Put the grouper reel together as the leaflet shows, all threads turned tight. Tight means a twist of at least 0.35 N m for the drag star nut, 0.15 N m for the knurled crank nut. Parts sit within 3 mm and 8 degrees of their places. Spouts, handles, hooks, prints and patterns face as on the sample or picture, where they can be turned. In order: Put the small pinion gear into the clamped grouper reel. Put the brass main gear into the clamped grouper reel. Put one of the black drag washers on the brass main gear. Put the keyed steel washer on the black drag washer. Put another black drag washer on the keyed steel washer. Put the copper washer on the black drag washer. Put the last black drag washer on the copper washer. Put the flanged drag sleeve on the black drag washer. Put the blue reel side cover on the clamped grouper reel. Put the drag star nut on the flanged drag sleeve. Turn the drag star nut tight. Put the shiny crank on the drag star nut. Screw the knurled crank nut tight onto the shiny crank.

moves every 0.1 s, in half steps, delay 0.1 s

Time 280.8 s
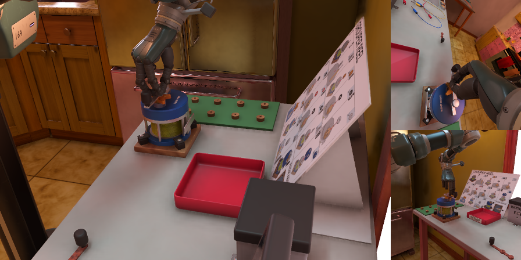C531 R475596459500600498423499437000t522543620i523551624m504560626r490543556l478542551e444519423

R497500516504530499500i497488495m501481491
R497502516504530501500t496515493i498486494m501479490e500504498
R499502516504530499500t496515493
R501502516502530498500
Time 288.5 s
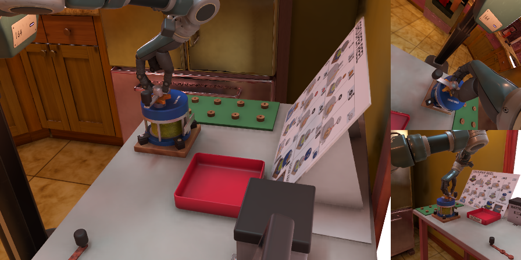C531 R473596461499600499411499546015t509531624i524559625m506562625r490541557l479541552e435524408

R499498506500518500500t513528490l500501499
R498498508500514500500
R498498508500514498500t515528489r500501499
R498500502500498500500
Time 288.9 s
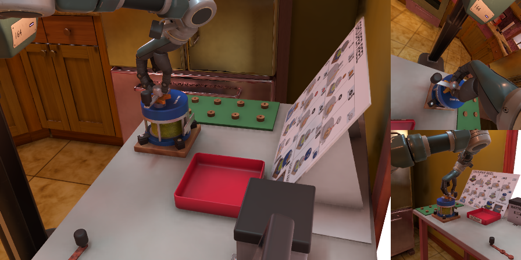C531 R473596461499600499418499557014t508530624i524559625m506562625r490542556l478542551e434524407

hold
Rt517528489m500486493
hold
hold
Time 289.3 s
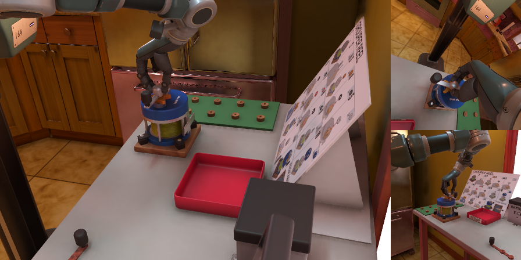C531 R473596461499600500417499555015t510530624i524559625m506562625r490543556l478542551e434525407

R497498503t513522493i498491497m499489495
R497496503t504508499i499497499m499496499
R497492503t499500500i500501500m500501500
R497486503t500499500i500501500m500501500
R495474505t501499500i500502500m500502500
R489462506t501499500i500502500m500502500
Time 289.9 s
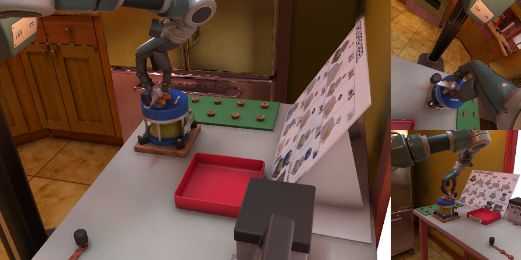C531 R473595461499600499417499555019t508528624i524561625m506563625r490543556l478542551e434523407

R482454506t501496500i500505500m500505500r500499501l500499501
R478450508t503497500i500506500r500499502
R477450509t504498500r500500505l501498505
R476450509t504500500r500499504l501499504
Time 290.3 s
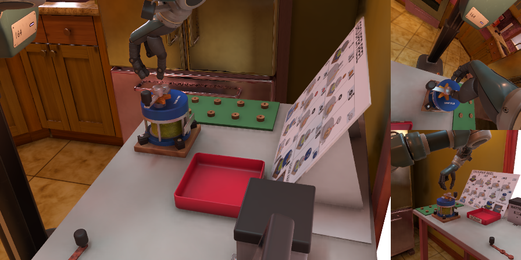C531 R470585462499600500417499556026t511525624i524566625m506568625r490542557l478541552e430519405

R476450509t503500500r500499507
R475452511l501498503
R479464510r500499505l501499503e486480497
R484474507t501500500r500500502
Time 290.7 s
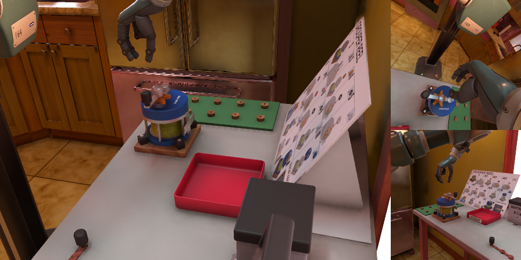C531 R465575464499600500417500555027t514525624i524567625m506568625r490540564l479539557e427515404

Rr500500501
R497496503l500500501
hold
Rl500500501
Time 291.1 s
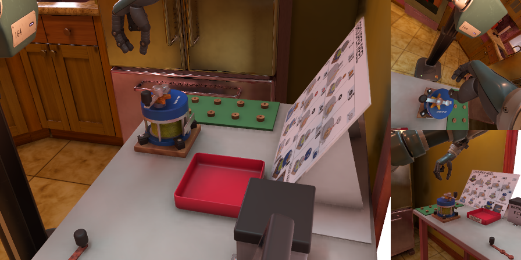C531 R464573464499600499417499555027t515525624i524567625m506568625r490540566l479539559e426514404

hold
hold
hold
hold
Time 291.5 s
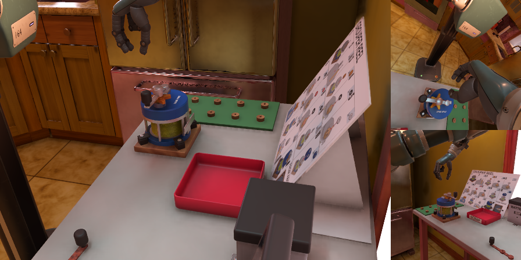C531 R464573464499600499417499555027t515525624i524567625m506568625r490540566l479539559e426514404

hold
hold
hold
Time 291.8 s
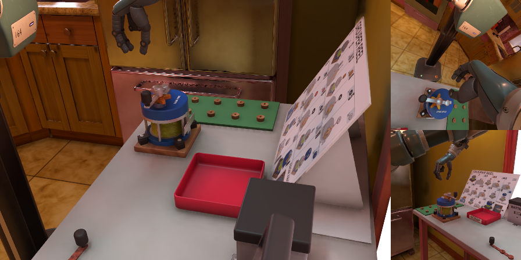C531 R464573464499600499417499555027t515525624i524567625m506568625r490540566l479539559e426514404

hold
hold
hold
hold
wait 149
done
